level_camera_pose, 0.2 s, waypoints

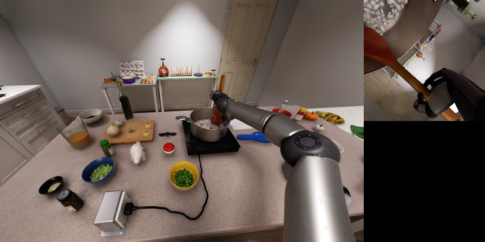R 220 285 647, 65 18 74, -75 1 66, 7, tips 14 25 91, 15 51 91, 5 38 53, -8 37 47. Base. Head -6 35. Camera 1466, 0 58 81, 100 0 0
R555571412565518574425501566007t500500500i500500500m500500500r500500500 B500500500 E500500

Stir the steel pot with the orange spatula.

R557571401565518574425501566000t504523487i506477482
